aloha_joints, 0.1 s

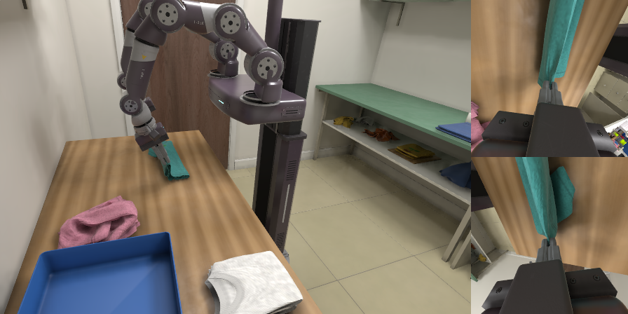R joints 2 48 21 93 -2 41 -91, 368 -201 865, -40 -1 -92, 92 1 -40, 4. L joints -12 45 29 87 6 42 -83, 363 107 864, -39 1 -92, -92 -1 39, 4. Torso joints 766. Base. Camera 464 991 1326, -34 -82 -45, -93 35 5
[-0.211, 0.780, 0.501, 1.523, 0.112, 0.729, -1.449, 0.04, 0.027, 0.844, 0.363, 1.626, -0.028, 0.713, -1.585, 0.04, 0.766, 0.000, 0.000, 0.000]

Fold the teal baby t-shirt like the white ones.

[-0.202, 0.861, 0.474, 1.444, 0.108, 0.782, -1.452, 0.06, 0.026, 0.919, 0.343, 1.549, -0.028, 0.760, -1.585, 0.06, 0.766, 0.000, 0.000, 0.000]
